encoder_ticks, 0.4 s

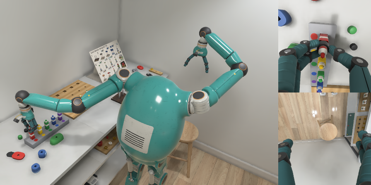R joints 116 51 -52 99 119 -115 -6, 361 -89 1232, 0 0 -100, 0 100 0, 126, tips 0 -75 146, 12 74 147, -12 74 147. L joints -60 21 93 56 -115 98 -23, -450 591 895, 1 0 -100, -5 100 0, 13, tips 0 15 145, 12 -17 146, -12 -14 146. Torso joints 474. Base. Camera -1047 -433 1896, 74 39 -55, 52 -85 9
3364,2633,1461,3174,3401,735,1984,126,0,-75,146,12,74,147,-12,74,147,1361,2290,3101,2688,738,3166,1791,13,0,15,145,12,-17,146,-12,-14,146,474,0,0,2048

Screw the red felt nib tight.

3362,2632,1460,3174,3400,736,1983,126,0,-75,146,12,74,147,-12,74,147,1329,2284,3038,2706,800,3132,1187,0,0,3,140,12,-6,142,-12,-6,142,475,0,0,2048
